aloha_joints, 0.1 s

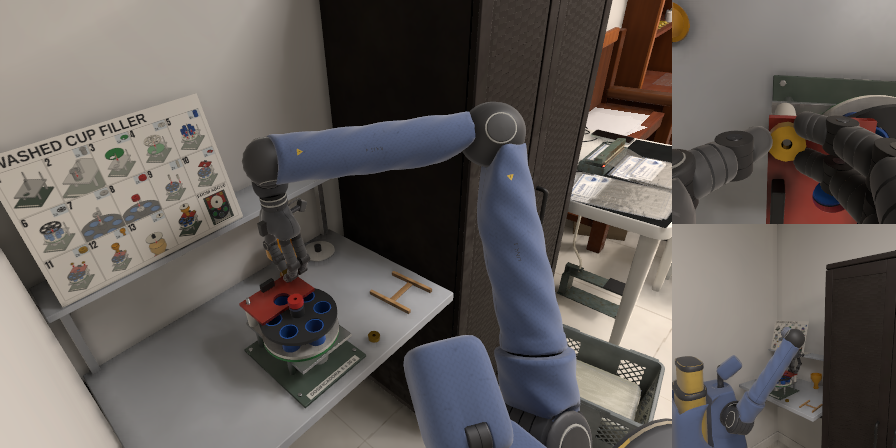R joints 151 19 -119 97 -82 55 -31, 659 -62 174, 0 0 -100, -99 -12 0, 16, tips 0 -21 176, 15 17 177, -15 19 177. Torso joints 229. Base. Camera -143 290 838, 71 -45 -54, -58 -81 -10
[2.637, 0.326, -2.081, 1.686, -1.423, 0.964, -0.534, 0.10, 0.000, -0.021, 0.176, 0.015, 0.017, 0.177, -0.015, 0.019, 0.177, 0.229, 0.000, 0.000, 0.000]

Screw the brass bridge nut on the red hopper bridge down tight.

[2.616, 0.330, -2.047, 1.678, -1.472, 0.950, -0.133, 0.01, 0.000, -0.003, 0.168, 0.015, 0.004, 0.172, -0.015, 0.005, 0.173, 0.228, 0.000, 0.000, 0.000]
